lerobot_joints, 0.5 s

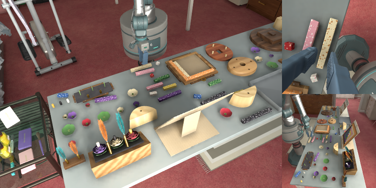R joints 19 26 139 -4 14 -112, 367 -137 55, 1 0 -100, -99 -12 -1, 27. Torso joints 161. Base. Camera 1384 -395 860, -67 15 -73, 27 96 -5
{"j1.pos": 18.8, "j2.pos": 26.0, "j3.pos": 138.5, "j4.pos": -3.9, "j5.pos": 14.4, "j6.pos": -111.8, "grip.pos": 30, "t1.pos": 160.9, "forward.pos": 0.0, "left.pos": 0.0, "turn_left.pos": 0.0}

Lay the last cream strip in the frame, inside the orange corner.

{"j1.pos": 16.4, "j2.pos": 32.3, "j3.pos": 139.4, "j4.pos": -6.0, "j5.pos": 7.2, "j6.pos": -107.1, "grip.pos": 30, "t1.pos": 160.9, "forward.pos": 0.0, "left.pos": 0.0, "turn_left.pos": 0.0}
